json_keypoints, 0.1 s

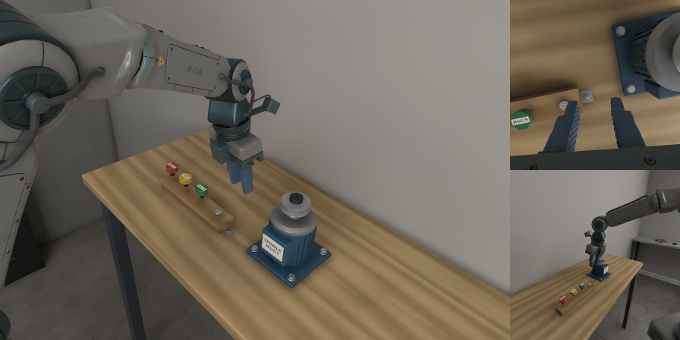R 360 -404 1001, 6 -16 -99, -88 -48 2, 32. Base. Camera -243 -315 1437, 82 -16 -55, -15 -99 5
{"arm": {"points": [353.3, -384.7, 1119.3, 383.5, -391.1, 1000.4, 337.4, -416.2, 1001.6]}, "base": [0.0, 0.0, 0.000]}

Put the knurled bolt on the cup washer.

{"arm": {"points": [381.3, -366.0, 1086.8, 407.3, -358.1, 967.0, 363.3, -386.9, 967.1]}}
